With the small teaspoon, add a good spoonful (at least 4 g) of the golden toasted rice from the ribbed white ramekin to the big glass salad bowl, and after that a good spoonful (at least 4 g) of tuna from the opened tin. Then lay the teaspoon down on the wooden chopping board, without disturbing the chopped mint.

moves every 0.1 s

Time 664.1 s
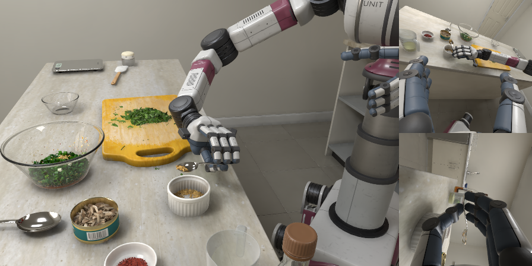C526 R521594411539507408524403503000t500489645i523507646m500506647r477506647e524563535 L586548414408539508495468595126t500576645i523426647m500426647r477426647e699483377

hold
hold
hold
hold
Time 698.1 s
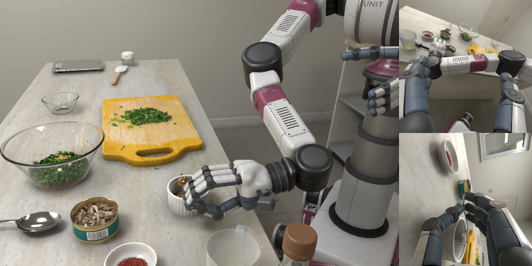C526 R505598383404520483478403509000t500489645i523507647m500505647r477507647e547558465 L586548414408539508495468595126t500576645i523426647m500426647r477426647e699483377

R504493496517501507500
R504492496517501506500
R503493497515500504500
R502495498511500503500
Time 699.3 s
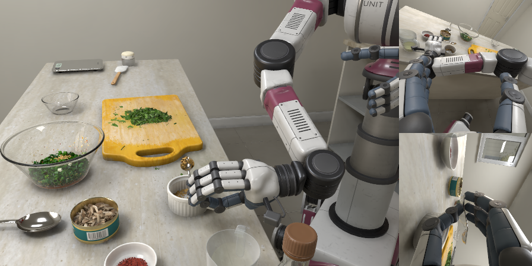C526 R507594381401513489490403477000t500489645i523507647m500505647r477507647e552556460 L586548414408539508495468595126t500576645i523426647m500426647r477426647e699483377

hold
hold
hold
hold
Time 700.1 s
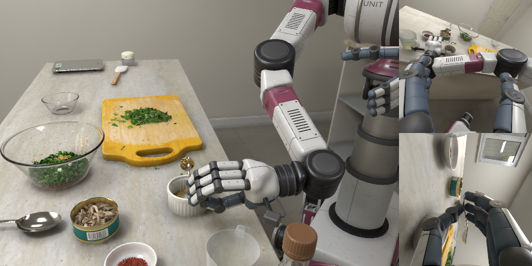C526 R507594381401513489490403477000t500489645i523507647m500505647r477507647e552556460 L586548414408539508495468595126t500576645i523426647m500426647r477426647e699483377

hold
hold
hold
hold
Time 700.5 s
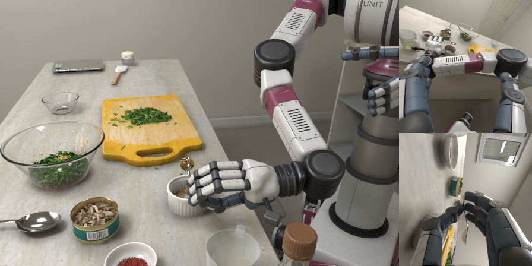C526 R507594381401513489490403477000t500489645i523507647m500505647r477507647e552556460 L586548414408539508495468595126t500576645i523426647m500426647r477426647e699483377

hold
hold
hold
hold
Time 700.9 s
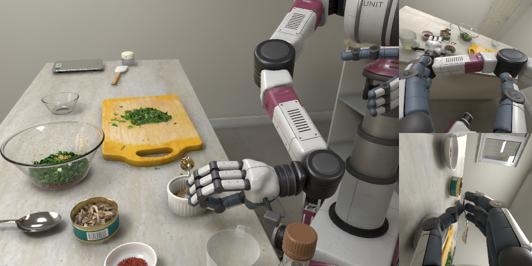C526 R507594381401513489490403477000t500489645i523507647m500505647r477507647e552556460 L586548414408539508495468595126t500576645i523426647m500426647r477426647e699483377

hold
hold
hold
hold
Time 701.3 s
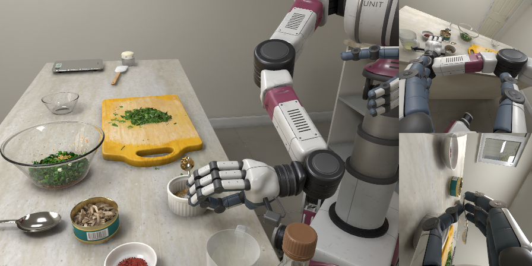C526 R507594381401513489490403477000t500489645i523507647m500505647r477507647e552556460 L586548414408539508495468595126t500576645i523426647m500426647r477426647e699483377

hold
hold
hold
hold
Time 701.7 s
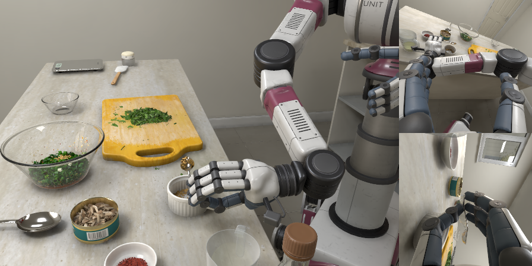C526 R507594381401513489490403477000t500489645i523507647m500505647r477507647e552556460 L586548414408539508495468595126t500576645i523426647m500426647r477426647e699483377

hold
hold
hold
hold
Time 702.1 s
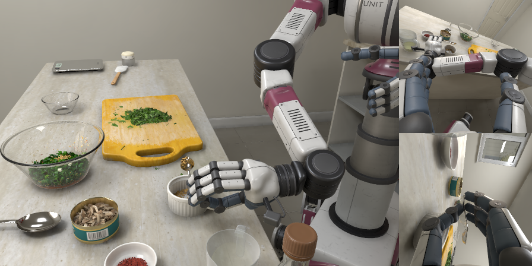C526 R507594381401513489490403477000t500489645i523507647m500505647r477507647e552556460 L586548414408539508495468595126t500576645i523426647m500426647r477426647e699483377

hold
hold
hold
hold
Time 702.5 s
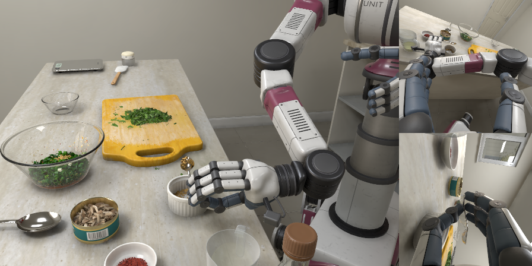C526 R507594381401513489490403477000t500489645i523507647m500505647r477507647e552556460 L586548414408539508495468595126t500576645i523426647m500426647r477426647e699483377

hold
hold
hold
hold
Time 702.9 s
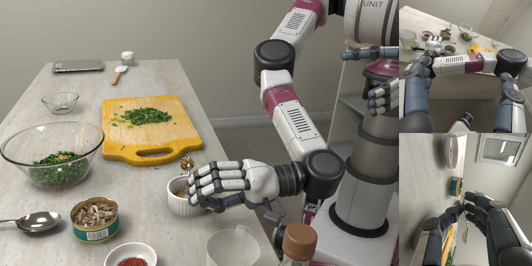C526 R507594381401513489490403477000t500489645i523507647m500505647r477507647e552556460 L586548414408539508495468595126t500576645i523426647m500426647r477426647e699483377

hold
hold
hold
hold
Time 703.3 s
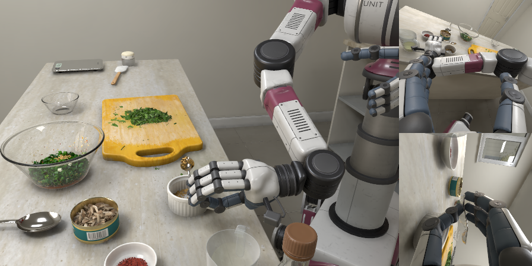C526 R507594381401513489490403477000t500489645i523507647m500505647r477507647e552556460 L586548414408539508495468595126t500576645i523426647m500426647r477426647e699483377

hold
hold
hold
hold
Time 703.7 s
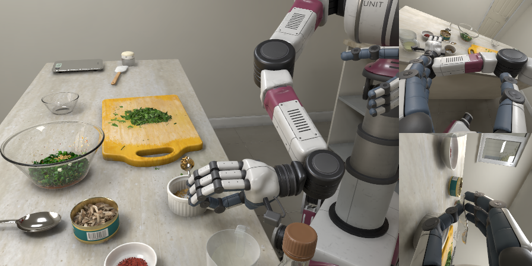C526 R507594381401513489490403477000t500489645i523507647m500505647r477507647e552556460 L586548414408539508495468595126t500576645i523426647m500426647r477426647e699483377

hold
hold
hold
hold
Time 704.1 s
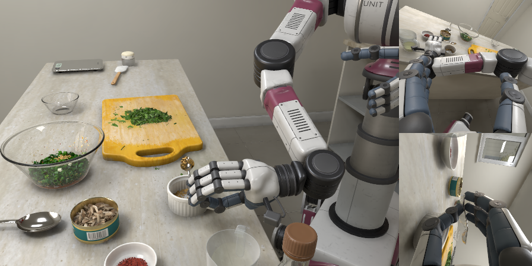C526 R507594381401513489490403477000t500489645i523507647m500505647r477507647e552556460 L586548414408539508495468595126t500576645i523426647m500426647r477426647e699483377

hold
hold
hold
hold
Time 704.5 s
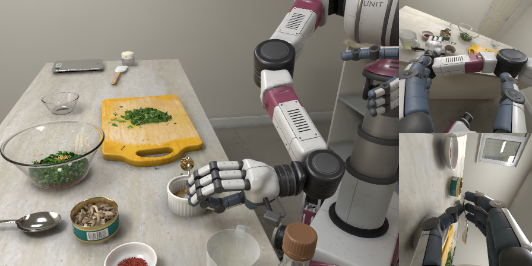C526 R507594381401513489490403477000t500489645i523507647m500505647r477507647e552556460 L586548414408539508495468595126t500576645i523426647m500426647r477426647e699483377

hold
hold
hold
hold
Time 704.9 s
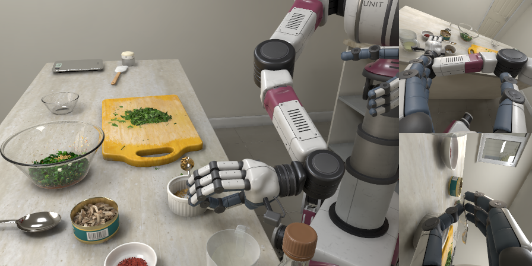C526 R507594381401513489490403477000t500489645i523507647m500505647r477507647e552556460 L586548414408539508495468595126t500576645i523426647m500426647r477426647e699483377

hold
hold
hold
hold
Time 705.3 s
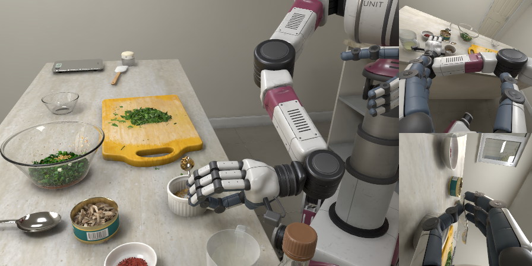C526 R507594381401513489490403477000t500489645i523507647m500505647r477507647e552556460 L586548414408539508495468595126t500576645i523426647m500426647r477426647e699483377

hold
hold
hold
hold
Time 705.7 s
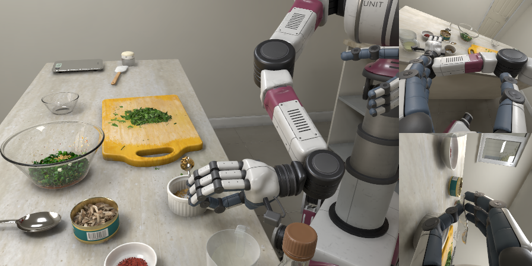C526 R507594381401513489490403477000t500489645i523507647m500505647r477507647e552556460 L586548414408539508495468595126t500576645i523426647m500426647r477426647e699483377

hold
hold
hold
hold
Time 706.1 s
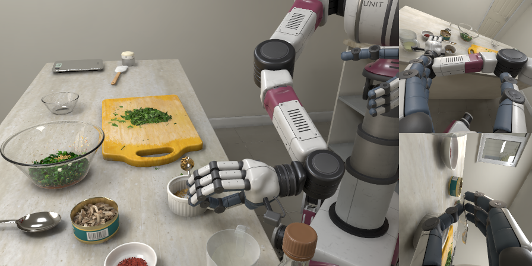C526 R507594381401513489490403477000t500489645i523507647m500505647r477507647e552556460 L586548414408539508495468595126t500576645i523426647m500426647r477426647e699483377

hold
hold
hold
R499499500
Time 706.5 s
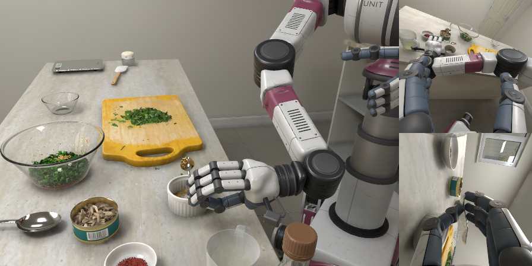C526 R507594381401513489490403478000t500489645i523507647m500505647r477507647e552556460 L586548414408539508495468595126t500576645i523426647m500426647r477426647e699483377

R496494501e495500505
R493487503500499500500
R488480505
R484475506500498500500
